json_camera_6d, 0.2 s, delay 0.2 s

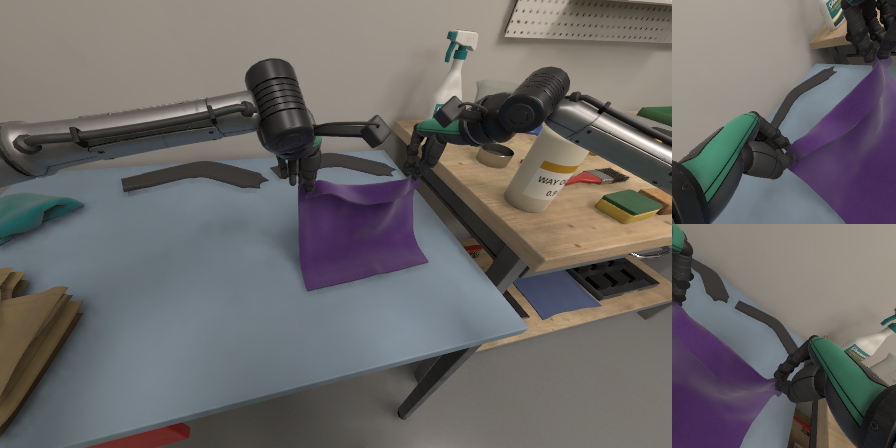R 154 -106 510, -19 62 76, -33 -77 55, 0, tips 12 37 125, 21 51 126, 9 53 126, -13 47 121, -28 49 109. L -51 -75 467, -9 61 79, -5 79 -61, 0, tips 21 -39 124, 21 -56 127, 4 -51 124, -12 -47 121, -27 -49 109. Base. Head -14 30. Camera 1223, 5 -74 -67
{"right": {"position": [0.154, -0.106, 0.510], "rotation": [-0.926, 0.142, -0.349, -0.325, -0.768, 0.551], "gripper": 0.000, "thumb": [0.012, 0.037, 0.125], "index": [0.021, 0.051, 0.126], "middle": [0.009, 0.053, 0.126], "ring": [-0.013, 0.047, 0.121], "little": [-0.028, 0.049, 0.109]}, "left": {"position": [-0.051, -0.075, 0.467], "rotation": [0.995, 0.096, 0.038, -0.052, 0.788, -0.614], "gripper": 0.000, "thumb": [0.021, -0.039, 0.124], "index": [0.021, -0.056, 0.127], "middle": [0.004, -0.051, 0.124], "ring": [-0.012, -0.047, 0.121], "little": [-0.027, -0.049, 0.109]}, "base": [0.000, 0.000, 0.000], "head": [-0.243, 0.523]}

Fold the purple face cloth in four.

{"right": {"position": [0.144, -0.119, 0.552], "rotation": [-0.929, 0.133, -0.346, -0.320, -0.758, 0.568], "gripper": 0.000, "thumb": [0.022, 0.083, 0.097], "index": [0.018, 0.025, 0.112], "middle": [0.005, 0.040, 0.119], "ring": [-0.013, 0.047, 0.122], "little": [-0.028, 0.050, 0.109]}, "left": {"position": [-0.062, -0.088, 0.509], "rotation": [0.995, 0.092, 0.033, -0.050, 0.773, -0.632], "gripper": 0.000, "thumb": [0.022, -0.080, 0.099], "index": [0.018, -0.027, 0.113], "middle": [0.005, -0.040, 0.118], "ring": [-0.012, -0.047, 0.121], "little": [-0.027, -0.049, 0.109]}, "base": [0.000, 0.000, 0.000], "head": [-0.242, 0.523]}
